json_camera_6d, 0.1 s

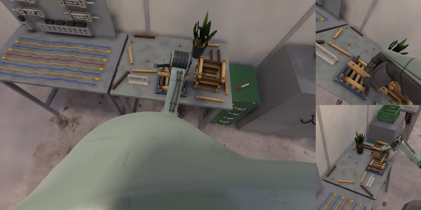R 82 -177 843, -2 48 88, 13 -87 48, 12, tips 21 43 148, 29 75 148, 4 73 145, -14 48 79. Base. Camera 878, 0 -44 -90
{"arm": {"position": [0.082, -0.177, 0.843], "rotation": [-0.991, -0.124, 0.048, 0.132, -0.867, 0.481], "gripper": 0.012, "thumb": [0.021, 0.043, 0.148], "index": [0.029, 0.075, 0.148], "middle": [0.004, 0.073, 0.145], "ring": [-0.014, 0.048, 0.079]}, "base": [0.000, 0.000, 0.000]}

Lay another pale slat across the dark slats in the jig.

{"arm": {"position": [0.082, -0.176, 0.844], "rotation": [-0.992, -0.118, 0.041, 0.123, -0.863, 0.490], "gripper": 0.000, "thumb": [0.022, 0.059, 0.143], "index": [0.028, 0.068, 0.145], "middle": [0.005, 0.066, 0.142], "ring": [-0.014, 0.048, 0.079]}, "base": [0.000, 0.000, 0.000]}
